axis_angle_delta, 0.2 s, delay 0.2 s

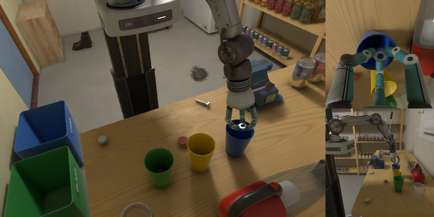R 520 185 128, 26 10 -96, 77 -62 14, 18, tips 0 -15 122, 14 8 123, -14 8 122. Camera 838 -158 609, -69 22 -69, 37 93 -7

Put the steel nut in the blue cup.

position: 0.0 0.1 -0.2; rotation: 0.25 -0.93 0.27 0.1; gripper: 0.3; thumb: 0.0 0.8 -0.4; index: -1.1 -0.7 -0.6; middle: 1.0 -0.6 -0.5
